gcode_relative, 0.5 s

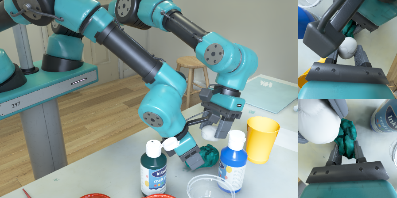R 804 -28 25, 30 40 -86, 79 -61 0, 35. L 826 36 90, -8 -35 -93, -95 30 -4, 44. Camera 1077 -565 483, -56 71 -43, 79 62 0

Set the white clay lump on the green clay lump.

T1 G91 G1 X-0.4 Y-0.4 Z0.0 A0.0 B0.0 C-0.2 S31.7
T2 G91 G1 X0.3 Y-17.5 Z-8.7 A-0.5 B0.2 C-1.5 S43.0
